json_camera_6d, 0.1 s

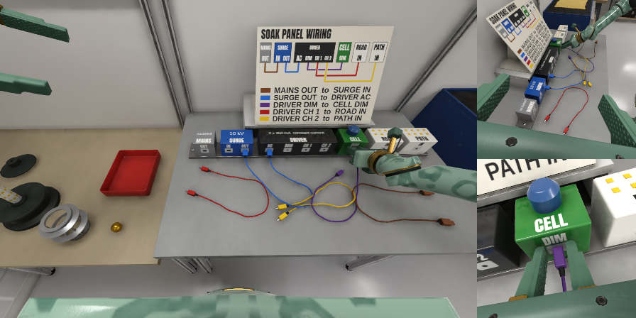R 407 -31 664, 3 -30 95, 100 1 -3, 25. L -287 -154 289, 89 6 45, 16 89 -42, 110. Base. Head 0 52. Camera 565, 0 -62 -79
{"right": {"position": [0.407, -0.031, 0.664], "rotation": [0.004, -0.954, -0.300, 1.000, 0.012, -0.027], "gripper": 0.025}, "left": {"position": [-0.287, -0.154, 0.289], "rotation": [0.428, -0.447, -0.785, 0.157, 0.893, -0.423], "gripper": 0.110}, "base": [0.000, 0.000, 0.000], "head": [-0.001, 0.908]}

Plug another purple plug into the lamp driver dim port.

{"right": {"position": [0.408, -0.031, 0.663], "rotation": [0.004, -0.954, -0.300, 1.000, 0.013, -0.027], "gripper": 0.025}, "left": {"position": [-0.287, -0.154, 0.288], "rotation": [0.428, -0.447, -0.785, 0.157, 0.893, -0.423], "gripper": 0.110}, "base": [0.000, 0.000, 0.000], "head": [0.000, 0.907]}
